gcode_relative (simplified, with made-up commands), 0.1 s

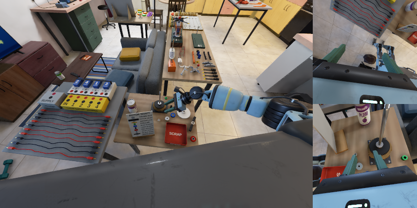R 520 -136 90, 13 72 -68, 98 -18 0, 48. L 309 430 510, 0 0 -100, 0 -100 0, 110. Base. Head -9 55. Camera 171 -12 651, 57 -9 -82, -16 -99 0

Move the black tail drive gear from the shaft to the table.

T1 G91 G1 X13.0 Y-1.3 Z-1.8 A0.0 B0.0 C-1.5 S48.1
